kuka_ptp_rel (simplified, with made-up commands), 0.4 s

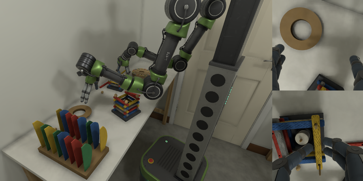R joints -37 14 96 -14 -73 -159, 522 76 885, 0 0 -100, -97 -26 0, 19, tips 0 -18 145, 12 18 147, -12 19 147. L joints 38 6 110 45 -111 91, 464 420 903, 17 6 -98, 40 -91 2, 126, tips 0 75 145, 12 -74 146, -12 -74 147. Torso joints 635. Base. Camera -204 877 1381, 52 -70 -50, -78 -62 5

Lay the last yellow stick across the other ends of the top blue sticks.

R: PTP_REL {A1 0.39, A2 1.09, A3 2.95, A4 -0.04, A5 -3.81, A6 -0.70}
R: GRIP(25.4)
R: SET_thumb({thumb_x 0.0, thumb_y -4.9, thumb_z 0.6})
R: SET_index({index_x 0.0, index_y 3.9, index_z 0.0})
R: SET_middle({middle_x 0.0, middle_y 3.9, middle_z 0.0})
